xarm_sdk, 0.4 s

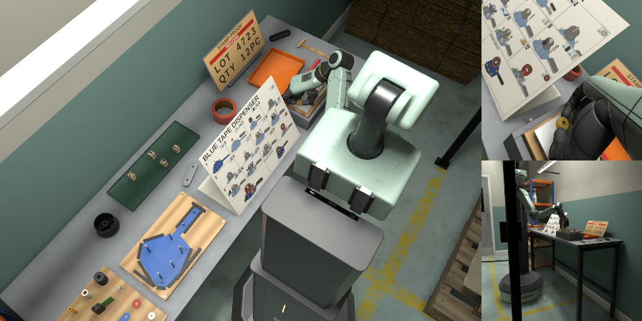R 516 356 938, 1 0 -100, -47 88 0, 9, tips 22 36 128, 24 76 130, 8 52 89, -13 48 79. Base. Camera -448 -60 2296, 40 30 -87, 56 -83 -2
arm.set_servo_cartesian([515.6, 355.8, 938.0, -179.9, 0.3, -151.9])
arm.set_gripper_position(65)
arm.move_thumb(22.4, 36.2, 128.4)
arm.move_index(23.8, 76.1, 129.8)
arm.move_middle(8.1, 52.1, 88.7)
arm.move_ring(-13.5, 48.3, 79.0)
base.move(0.0, 0.0, 0.0)

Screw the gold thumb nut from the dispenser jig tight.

arm.set_servo_cartesian([515.5, 355.2, 938.4, -180.0, 0.1, -177.7])
arm.set_gripper_position(0)
arm.move_thumb(23.3, 50.5, 121.9)
arm.move_index(25.5, 64.6, 124.8)
arm.move_middle(8.2, 52.1, 81.8)
arm.move_ring(-13.5, 48.3, 73.0)
base.move(0.1, 0.0, 0.0)
